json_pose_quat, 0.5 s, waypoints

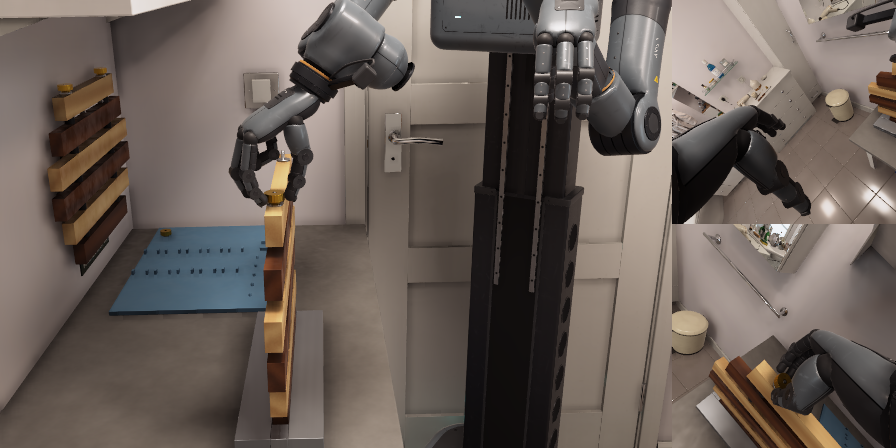R 701 -73 352, 0 0 -100, 76 -65 0, 24, tips 16 26 123, 25 66 124, 6 66 125, -13 42 57. L 509 217 464, 0 0 -100, -94 -33 0, 96, tips 17 13 122, 29 -106 123, 6 -107 125, -18 -107 121. Camera 1424 490 627, -79 -51 -33, -54 84 -2
{"right": {"position": [0.701, -0.073, 0.352], "rotation": [0.001, -0.909, -0.416, 0.001], "gripper": 0.024, "thumb": [0.016, 0.026, 0.123], "index": [0.025, 0.066, 0.124], "middle": [0.006, 0.066, 0.125], "ring": [-0.013, 0.042, 0.057]}, "left": {"position": [0.509, 0.217, 0.464], "rotation": [0.000, -0.815, 0.579, 0.001], "gripper": 0.096, "thumb": [0.017, 0.013, 0.122], "index": [0.029, -0.106, 0.123], "middle": [0.006, -0.107, 0.125], "ring": [-0.018, -0.107, 0.121]}}

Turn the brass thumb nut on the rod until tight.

{"right": {"position": [0.700, -0.074, 0.353], "rotation": [0.001, -0.639, -0.770, -0.002], "gripper": 0.017, "thumb": [0.017, 0.029, 0.124], "index": [0.025, 0.065, 0.125], "middle": [0.006, 0.062, 0.125], "ring": [-0.013, 0.040, 0.067]}, "left": {"position": [0.509, 0.216, 0.464], "rotation": [0.001, -0.816, 0.578, 0.001]}}
